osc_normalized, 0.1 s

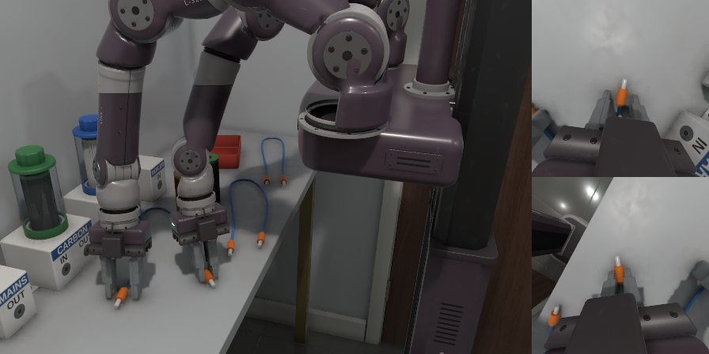R 295 189 815, -14 14 -98, 71 70 0, 15. L 415 281 815, -5 20 -98, 97 23 0, 36. Base. Camera -32 875 1382, 26 -86 -44, -96 -30 0

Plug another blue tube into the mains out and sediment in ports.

[-0.001, 0.002, -0.003, 0.000, 0.000, 0.000, 1.00, 0.000, 0.000, 0.000, 0.000, 0.000, 0.000, 1.00, 0.000, 0.000, 0.000]
